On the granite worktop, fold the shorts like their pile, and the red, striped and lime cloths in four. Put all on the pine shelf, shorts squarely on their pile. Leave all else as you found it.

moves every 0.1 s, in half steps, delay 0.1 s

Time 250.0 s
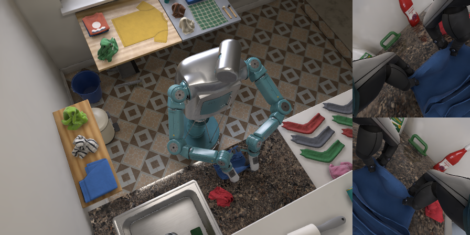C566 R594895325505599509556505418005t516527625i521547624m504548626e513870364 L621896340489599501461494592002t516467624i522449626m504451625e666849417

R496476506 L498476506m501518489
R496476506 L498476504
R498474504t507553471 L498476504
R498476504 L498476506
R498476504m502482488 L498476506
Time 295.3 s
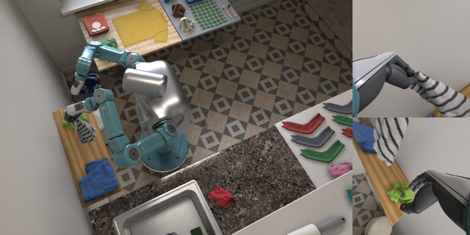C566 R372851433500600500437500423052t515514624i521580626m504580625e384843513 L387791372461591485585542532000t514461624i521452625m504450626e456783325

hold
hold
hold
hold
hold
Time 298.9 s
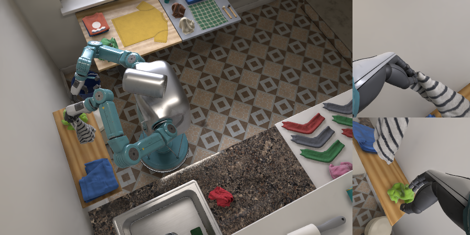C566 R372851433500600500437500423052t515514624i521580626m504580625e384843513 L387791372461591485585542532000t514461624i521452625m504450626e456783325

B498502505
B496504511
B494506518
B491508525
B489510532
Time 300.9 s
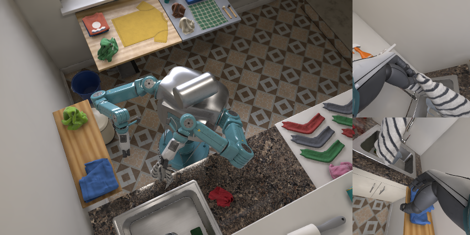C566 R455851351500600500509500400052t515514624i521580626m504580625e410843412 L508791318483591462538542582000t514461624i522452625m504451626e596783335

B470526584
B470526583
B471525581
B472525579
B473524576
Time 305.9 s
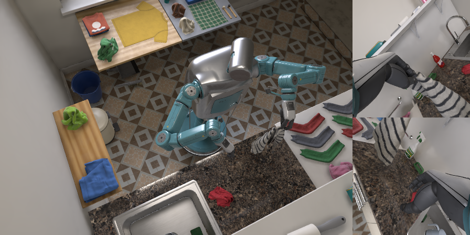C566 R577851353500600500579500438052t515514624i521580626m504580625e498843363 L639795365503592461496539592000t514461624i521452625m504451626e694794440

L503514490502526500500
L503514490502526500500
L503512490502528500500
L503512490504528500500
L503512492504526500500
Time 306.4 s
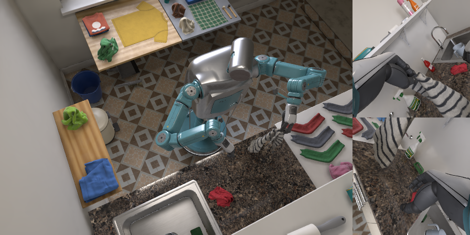C566 R577851353500600500579500438052t515514624i521580626m504580625e498843363 L639799363494593463519537591000t514461624i521453625m504450626e697801440

L503514492502526500500i495531480e508520499
L503512492502528500500e508518501
L500514494502528500500
L500514494502526500500
L500514494502526500500
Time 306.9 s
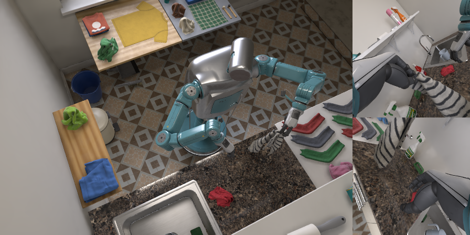C566 R577851353500600500579500438052t515514624i521580626m504580625e498843363 L639802361486594467538535585000t514461624i521453625m504450626e699805439

L500512494502528498500
L500512494502528498500
L498512494502528498500
L498512494502526498500
L498512496502526498500
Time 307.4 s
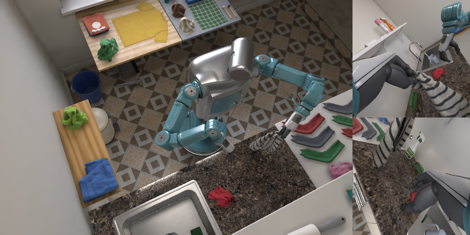C566 R577851353500600500579500438052t515514624i521580626m504580625e498843363 L639805360479594474560533573000t513461624i521453624m504450626e698811435

L498512496502526498500
L500512494502528498500
L498512494500528498500m502519488
L498512494500526498500
L498512496500526498500
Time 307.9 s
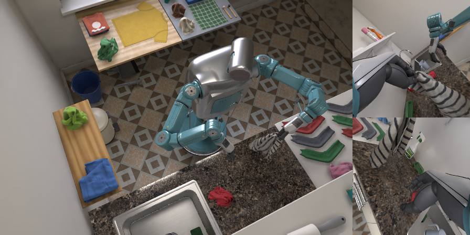C566 R577851353500600500579500438052t515514624i521580626m504580625e498843363 L639808359475595480576531557000t513461624i521454624m504449626e694815429

L498512496502526496500
L498514496502526496500
L498512494502526498500
L498512494500526498500
L496512496500528498500
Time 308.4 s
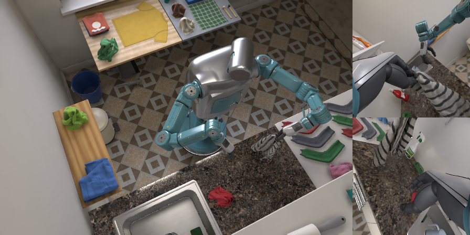C566 R577851353500600500579500438052t515514624i521580626m504580625e498843363 L638811358473596488588529537000t511460623i521455624m504448627e688815423

L496514498502528498500
L496512496502526498500
L496512496500526496500
L496512498500526496500
L496512498502526498500
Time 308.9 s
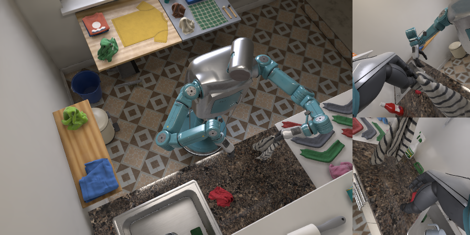C566 R577851353500600500579500438052t515514624i521580626m504580625e498843363 L637815357473596494595527517000t511460623i521455624m504448627e681814418

L498512496502524498500
L498508498500516498500
hold
hold
hold
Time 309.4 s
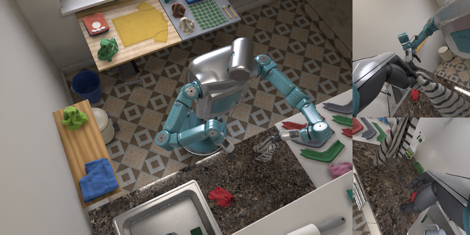C566 R577851353500600500579500438052t515514624i521580626m504580625e498843363 L637817357474597499597526502000t511460623i521456624m504448627e674812414

hold
hold
hold
hold
hold
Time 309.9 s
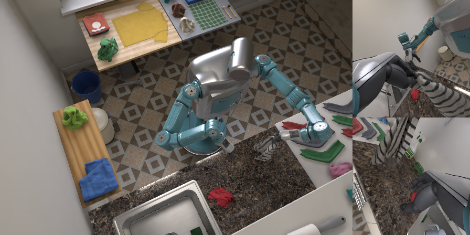C566 R577851353500600500579500438052t515514624i521580626m504580625e498843363 L637817357474597499597526502000t511460623i521456624m504448627e674812414

hold
hold
hold
hold
hold
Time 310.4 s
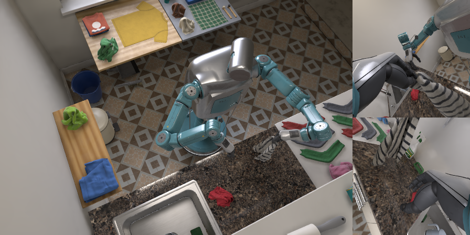C566 R577851353500600500579500438052t515514624i521580626m504580625e498843363 L637817357474597499597526502000t511460623i521456624m504448627e674812414

hold
hold
hold
hold
hold
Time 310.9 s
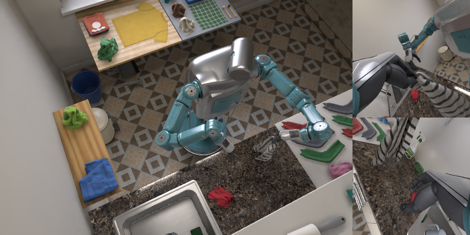C566 R577851353500600500579500438052t515514624i521580626m504580625e498843363 L637817357474597499597526502000t511460623i521456624m504448627e674812414

hold
hold
hold
hold
hold
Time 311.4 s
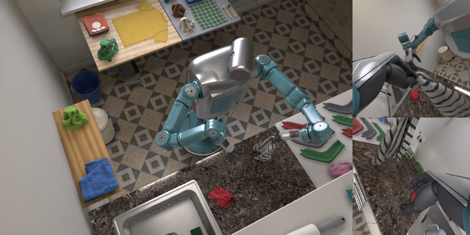C566 R577851353500600500579500438052t515514624i521580626m504580625e498843363 L637817357474597499597526502000t511460623i521456624m504448627e674812414

hold
hold
hold
hold
hold
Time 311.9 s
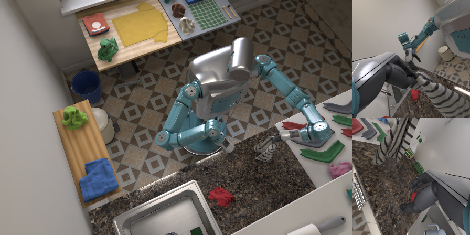C566 R577851353500600500579500438052t515514624i521580626m504580625e498843363 L637817357474597499597526502000t511460623i521456624m504448627e674812414

hold
R500508496503506488500t500505500i500496500m500496500 L500502496500488500500
R499516490504510476500t500506500m500498500 L499506492500474500500e539516519
R499522488504512468500t501522497i500487498m500493499 L499510492500466500500
R501522488504512468500t500501500i500498500m500499500 L497510492500466500500
R501524486506514468500m500498500 L497510490500466500500
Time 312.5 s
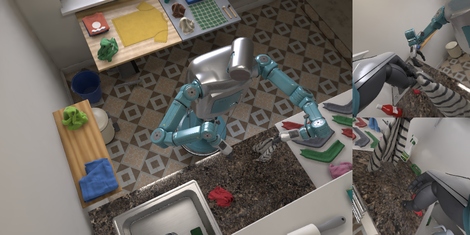C566 R578854351519598502572487432031t516527623i521571625m504575625e488848369 L636819355475597494594526522000t511460623i521456624m504448627e682815418

R501524484506514470500 L497510488500466500500
R501524486504512470500 L495510488500466502500
R501524486504512468500t500499500 L495510490500466502500
R501526486504514468500 L495508488500466500500
R501526486506514470500 L495508488500466500500
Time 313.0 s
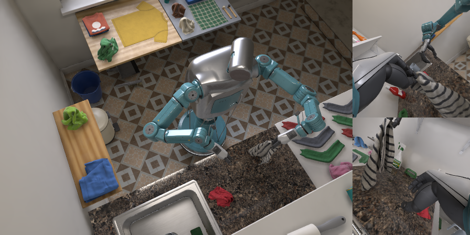C566 R580860347546589502558472423042t515519624i521575626m504575625e477851380 L635821351478597487583526549000t511460623i521456624m504448627e689819423

R503524486514512473500 L493510487500472500500e515498515
R503524482520510475500 L495512488500478500500e509496509
R505524482524508478500 L493510485500480500500e506496506
R507526482525508480500 L491512485500480500500
R507526482525510480500 L491510487500480500500
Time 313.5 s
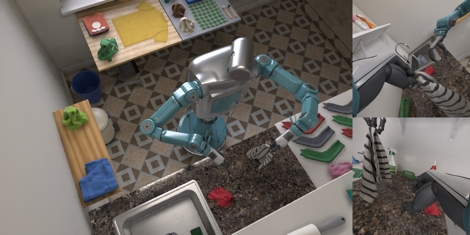C566 R581866343564576512545475414041t515519624i521575626m504575625e474855385 L633824348481597483571526566000t511460623i521456623m504448627e691818425

R507526482526510478500 L491512487500480500500
R509526483524510478500 L491512485498480500500
R509526483524510478500 L489512485498480500500
R509524485523510480500 L491510485500480500500
R507524486523510480500 L491508485500480500500
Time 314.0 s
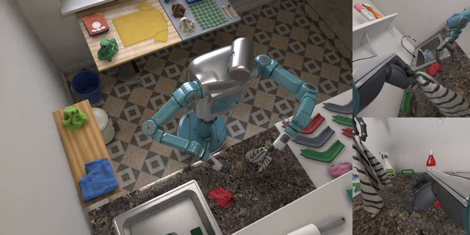C566 R584872339579558520533487407041t515519624i521575626m504575625e476863388 L631827344485597479558526577000t511460623i521456623m504448627e691817425

R509522487522510477500 L491508485500482500500
R509522487520510475500 L491508485500484500500
R511524487516512473500 L493508484500488500500
R513524487510512471500 L493508484500490500500
R513524489506514470500 L493510484500492500500
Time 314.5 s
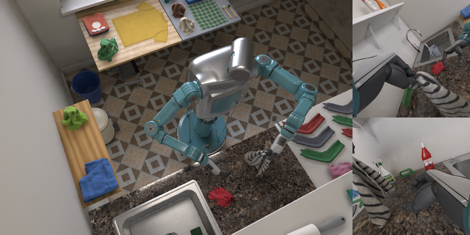C566 R587877336590538520524496403041t515519624i521575626m504575625e479869391 L629829340487597478548526584000t511460623i521456623m504448627e689816424

R513524491506514470500 L493508484500492500500
R513522491508514470500 L493506484500492500500
R515522491508514470500 L495504484498492500500
R515520491508516470500 L497506484500492500500
R515516493508514470500 L497506486500492500500
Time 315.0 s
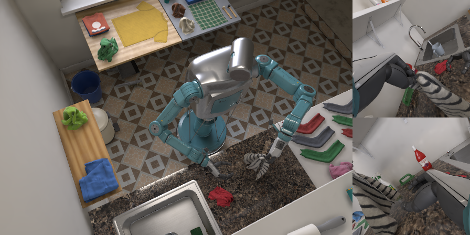C566 R591882333599509509509498400041t515519624i521575626m504575625e487884399 L628831335489597477541526587000t511460623i521456623m504448627e685816421

R508510497505510482500 L497502492
hold
R502500500500500498500
hold
R500500498500500500500
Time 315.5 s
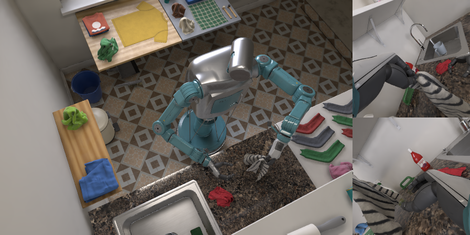C566 R593882332600499505505500400041t515519624i521575626m504575625e489886400 L627831334489597477540526588000t511460623i521456623m504448627e685816420

hold
L502500500
hold
hold
hold
